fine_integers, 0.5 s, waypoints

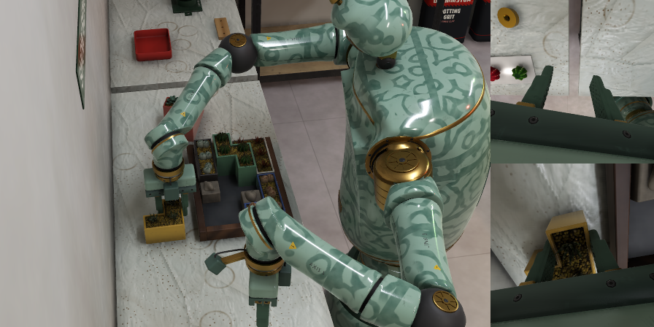R 547 46 37, 0 0 -100, -98 -18 0, 44. L 345 418 172, 0 0 -100, -5 -100 0, 51. Base. Camera 374 1191 1191, 0 -75 -66, -100 -1 0
54703,4571,3686,24071,-20149,67,4380,34549,41752,17242,-31391,807,-3,5084,0,0,0

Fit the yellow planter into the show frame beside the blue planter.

52719,4687,7976,20097,-24208,110,3000,34539,41765,17242,-31389,807,-6,5084,1,3,0
